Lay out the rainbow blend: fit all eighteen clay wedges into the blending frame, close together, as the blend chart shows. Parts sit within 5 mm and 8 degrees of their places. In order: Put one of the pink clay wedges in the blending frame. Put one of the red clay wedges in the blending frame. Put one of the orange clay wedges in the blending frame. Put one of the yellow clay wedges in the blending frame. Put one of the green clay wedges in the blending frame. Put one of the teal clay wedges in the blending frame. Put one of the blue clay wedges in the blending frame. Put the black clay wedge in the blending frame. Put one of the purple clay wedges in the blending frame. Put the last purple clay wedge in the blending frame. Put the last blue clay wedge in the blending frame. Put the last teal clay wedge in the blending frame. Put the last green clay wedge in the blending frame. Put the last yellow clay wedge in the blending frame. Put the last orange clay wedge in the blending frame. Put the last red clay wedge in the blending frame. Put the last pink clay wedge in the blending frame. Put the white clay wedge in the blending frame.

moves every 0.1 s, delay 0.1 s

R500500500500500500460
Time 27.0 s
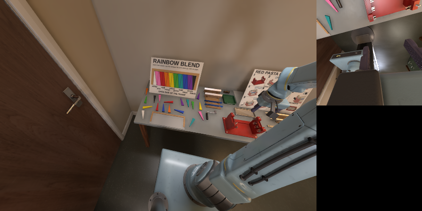C554 R623615324499600500598501478072e577522272

R494501503500500500460
R486501509500499500460
R474503517500499500460
R462507524500498500464
R455511528500498500500
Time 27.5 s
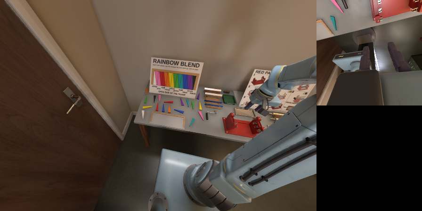C554 R615616329499600500598501480032e575522273

R454513529500498500500
R454514529500498500500
R453516529500498500500
R453518529500498500500
R454519529500498500500
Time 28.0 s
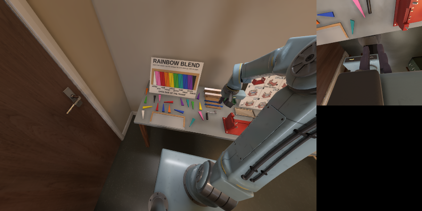C554 R587625346500600500599500484017e570524284

R454520529501498500500
R454521529501498500500
R454522529500498501500
R454523529500498501500
R454524529501498500500
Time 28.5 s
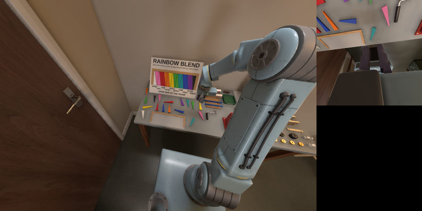C554 R564636360499600499599501487017e566530298

R453525529501498500500
R453527528500498500500
R454528528500498500500
R454529529500498500500
R454529529501498500500
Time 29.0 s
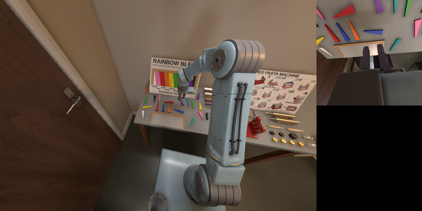C554 R539650376500600499600500491017e555542317

R454530529501498500500
R454531529500498500500
R454531529500498500500
R454532529501498500500
R460528525501498500500
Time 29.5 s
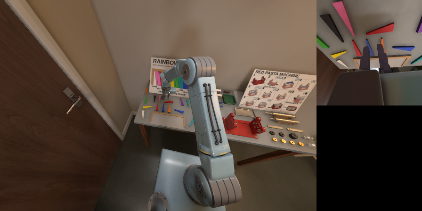C554 R513667392500600499600500495017e539562333

R471522518
R483513511500499501500
R493506506
R498501503
hold
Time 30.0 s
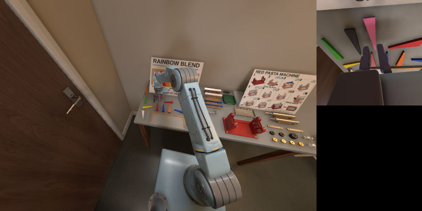C554 R501676399499600499600501497017e529577339

hold
hold
R503506497
R504512494
R503514496
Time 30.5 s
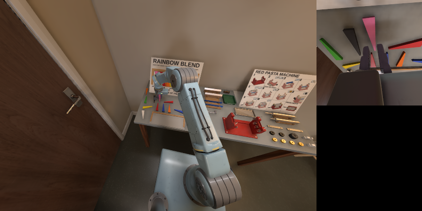C554 R502678398499600499600501497017e530577339

R502512499
R502509500
R502505500
R502503500500500499500
R501501500
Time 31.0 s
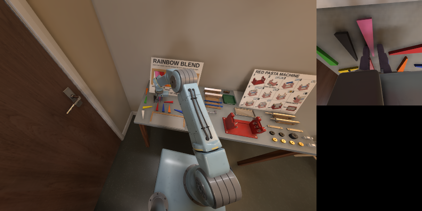C554 R503682398499600499600501497017e530580341

hold
R500500500500500500483
R500500500
hold
hold
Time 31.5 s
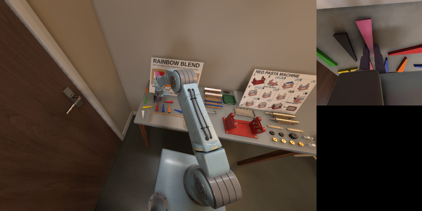C554 R503682398500600500600500497010e529580340

hold
hold
hold
hold
R500492500
R500484498
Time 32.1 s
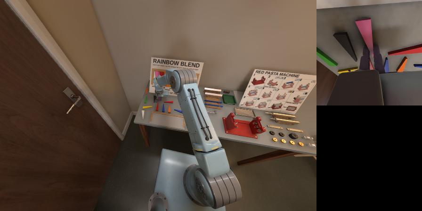C554 R503682398500600499600500497009e529580340

R498481488
R495484477500501500500
R491486460500502500500e499468482
R489489447500502500500e496464477
R489495441500502500500e490467475
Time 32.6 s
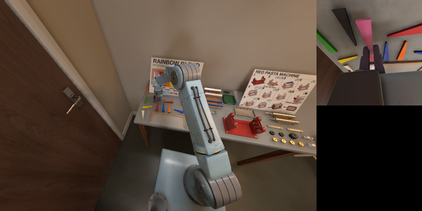C554 R501674387500600500600500495009e529568334

R488501441499503500500e485474476
R488506441499503500500
R489508443500502500500
R491508454500502500500
R494506468
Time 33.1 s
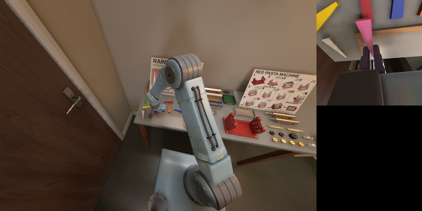C554 R495675355500600500600500491009e521554321

R496503482
R498501492
hold
hold
hold
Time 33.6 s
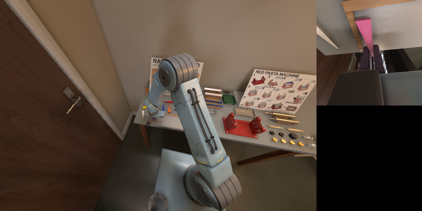C554 R493677346500600500599500490009e517553318

R501504501
R502508502
R501509503
R500507503
R501505502
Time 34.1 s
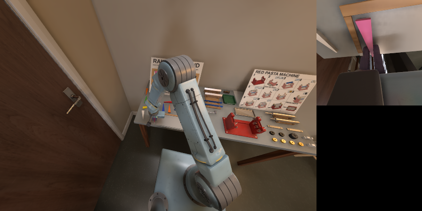C554 R494680346500600500599500489009e516555319

R501502502500501500510
R500501502500501500504
R500500501500500500500
hold
hold
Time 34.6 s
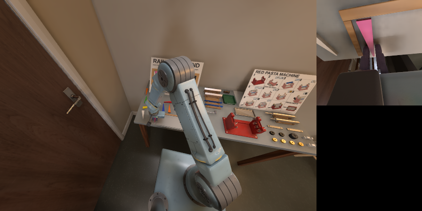C554 R494681347500600500599500489013e516556321

hold
R499492500
R500484502500501500504
R505483510500509500500
R511487521500519500500
R520491535500532500500
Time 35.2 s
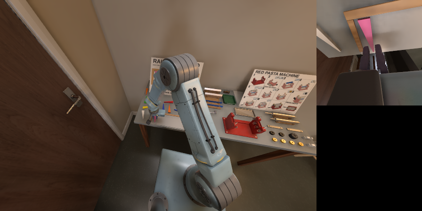C554 R495675349500600500599500483013e518553319

R527493547500543500500
R529498551500547500500
R529503552500548500500
R529508552500548500500
R529509551500547500500
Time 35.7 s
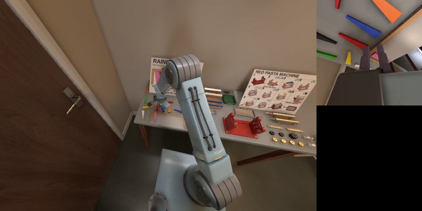C554 R508673373500600499559499419017e523558325

R523508541501538500500
R516506529501526500500
R508504515501514500500
R504502506500506500500
R501500502500502500500
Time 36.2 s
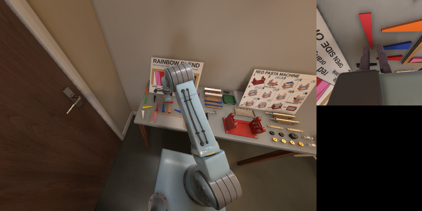C554 R518677392500600499501499400017e523570333

hold
hold
hold
R499505500
R499510500
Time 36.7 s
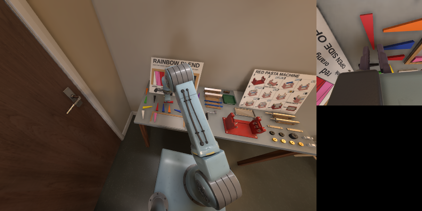C554 R519677393500600499499499400017e523571334

R499512500
R500510500
R500507498
R500504497
hold
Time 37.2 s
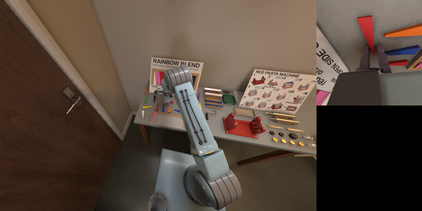C554 R519682393500600499499499400017e523574335

hold
R500501500500500500483
hold
R500500500
hold
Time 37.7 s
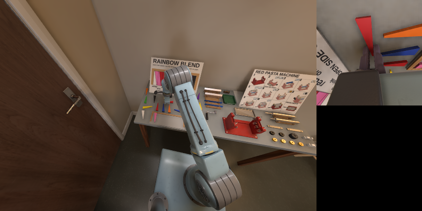C554 R518683392500600499499499400009e522574335

hold
hold
hold
hold
R500492500e505494498
R499484498500498500500e505487495
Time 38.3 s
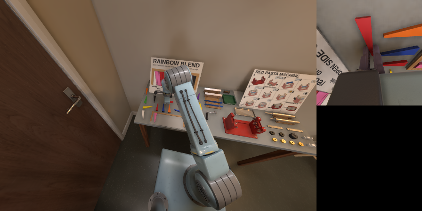C554 R518682392500600499499499400008e522574335

R497482490500490500500
R491484479500481500500
R486487463500468500500
R481489450500457500500
R479495445500453500500
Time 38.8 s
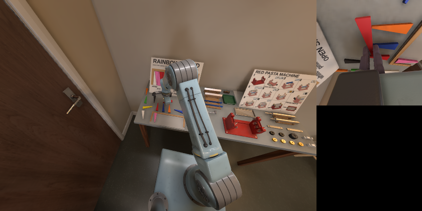C554 R515674383499600500528500404008e524563329

R478501445499452500500
R478506446499452499500
R479508447500454499500
R483507457500463500500
R488506470499474500500
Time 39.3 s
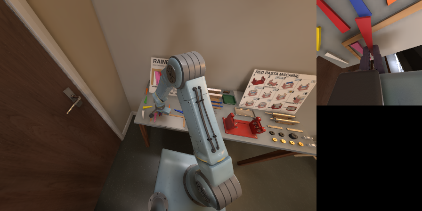C554 R503675353500600500593500464008e522552320

R493504483499485500500
R497501493500494500500
R500500498500498500500
R500500500
hold
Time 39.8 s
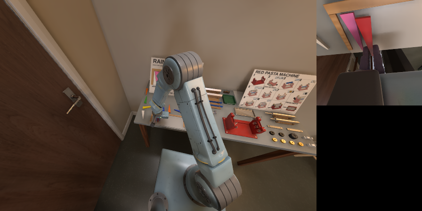C554 R500677344500600500599500490008e520551318

hold
R500504501
R500508502
R500509502
R501508502
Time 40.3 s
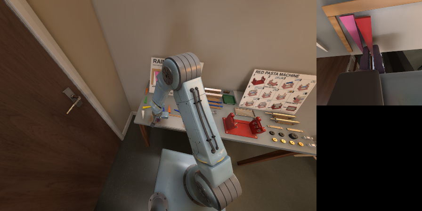C554 R500679345500600499599500490008e520553319

R501505503
R500502503500500500510
R500501501500500500505
hold
R500500500
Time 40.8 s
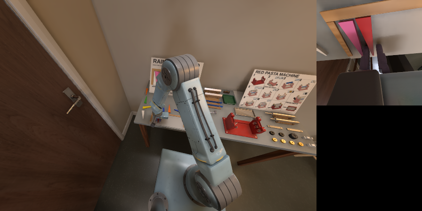C554 R500681346500600499599500490013e519555321

hold
hold
R500492500
R499484502500500500503
R495484510501500500500
R491489522
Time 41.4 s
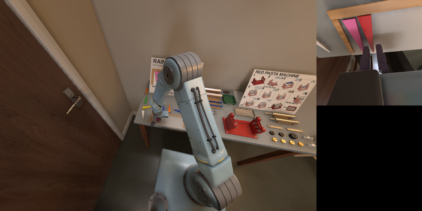C554 R500677347500600500599500490017e520552319

R486492537502500500500
R482493549502499500500
R479495555503499500500
R479498554503500500500
R478500554503500500500
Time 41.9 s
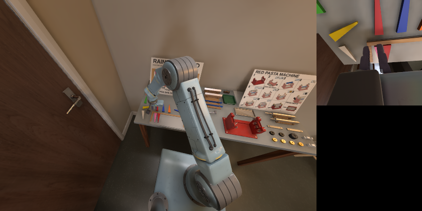C554 R491673370500600504600500491016e520558324

R478502555503500500500
R479503553503499500500
R480504550503499500500
R483504544503500500500
R485504538503500500500
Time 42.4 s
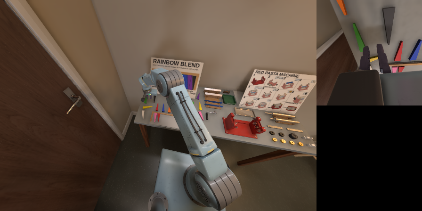C554 R479674398500600508600500492016e514577334

R486504535
R487504531502500500500
R489503526
R492501519502500500500
R495502512
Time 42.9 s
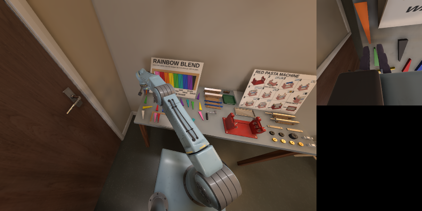C554 R472675416501599511600500492016e509605340

R498501506
R499500502
hold
hold
R500506501
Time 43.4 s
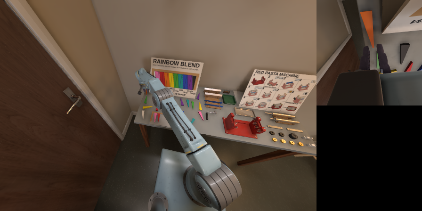C554 R472676417501599512600500492016e508609340

R501511501
R501514500
R501512500
R501509500
R502505500
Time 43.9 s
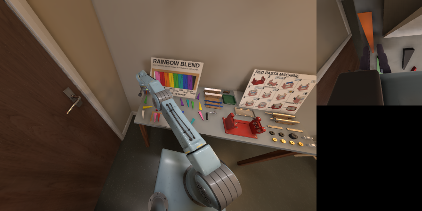C554 R472681417501599512600500492016e508613340

hold
hold
R500500500
R500500500500500500483
hold
hold
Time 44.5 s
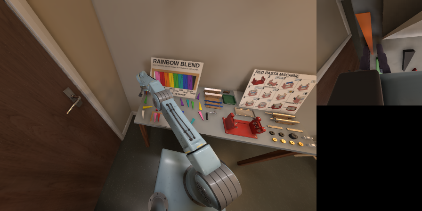C554 R472682417501599512600500492013e509613341

hold
hold
hold
hold
hold
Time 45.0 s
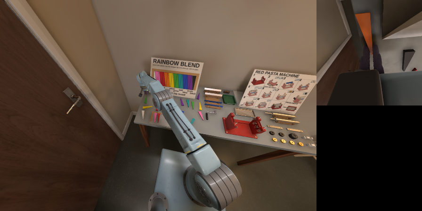C554 R472682417501599512600500492007e509613341

R500492500
R501485499
R504485493
R506490487
R508491483
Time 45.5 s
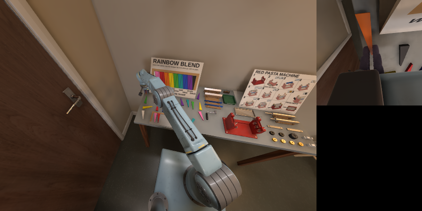C554 R473677415501599512600500492007e509606340

R511493477e511457494
R513494471e512455491
R514493468499501500500
R516494466
R519496460
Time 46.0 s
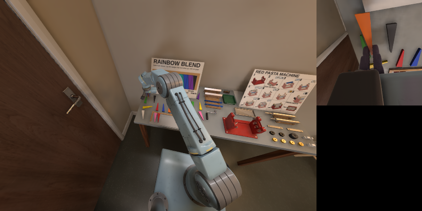C554 R481673399501599512600501491007e515577334

R521497454500501500500
R523499448
R525502445
R526503443499501500500
R525504443
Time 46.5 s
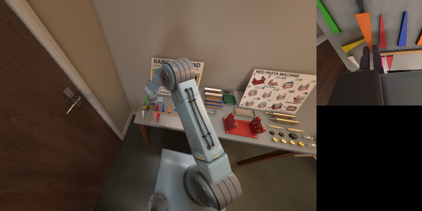C554 R494673371500599512599501489007e519557323

R526506442499501499500
R525507443
R521505453
R515503467500501500500
R508503482
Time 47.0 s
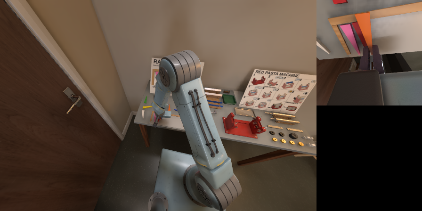C554 R505675346501599512599500488007e517549314

R504502492
R501501498
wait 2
R500500500
hold
R501503501
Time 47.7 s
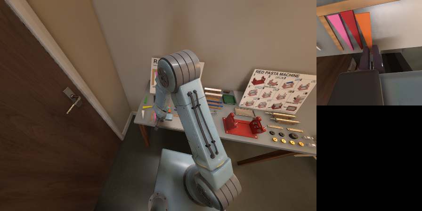C554 R507676342501599512599500487007e516548312

R501508502
R501509502
R500507502
R500505502
R500503503500500500510
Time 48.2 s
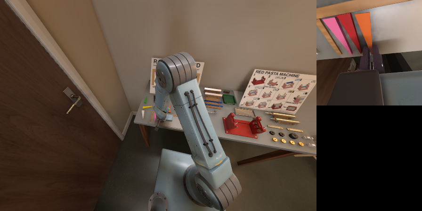C554 R507680343501599512599500487007e515551315

R500501502500500500505
hold
R500500500
hold
hold
R500491500
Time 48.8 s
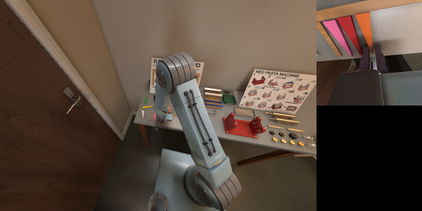C554 R507680344501599512599500487013e515551315

R498484501500499500505
R494484506500491500500
R488489512499480500500
R482492520497467499500
R476494526497457499500
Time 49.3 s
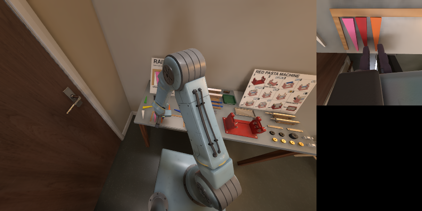C554 R503673347499599511600500509018e520548314

R476497529497453499500
R478500527497453499500
R481503527498454499500
R483505526499455498500e518528527
R485506526499456498500
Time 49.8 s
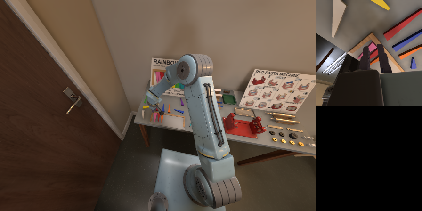C554 R491673362496600503557500582018e533557328

R487507528499457498500
R488507526499461498500
R491506521500469498500
R494504515501478499500
R496502508501488499500
